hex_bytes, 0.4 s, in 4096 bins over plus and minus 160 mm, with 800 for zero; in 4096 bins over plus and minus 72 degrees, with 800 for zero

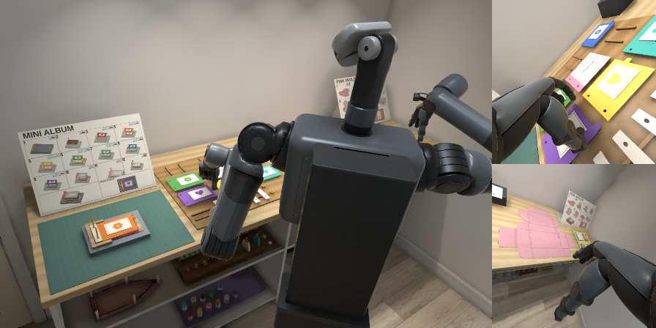R 653 509 1123, 0 100 0, 22 0 98, 96, tips 17 -13 122, 29 106 123, 6 107 125, -18 107 121. L -86 797 1129, -2 100 -2, 35 -1 -94, 37, tips 17 -9 115, 27 -83 116, 6 -44 74, -13 -40 67. Base. Camera 847, 4 52 85, 100 -7 0

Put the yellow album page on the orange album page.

800800800800800800000800800800800800800800800800800800800BBB70E84D7F681A64D9C3800800800800800800800800800800800800800800800
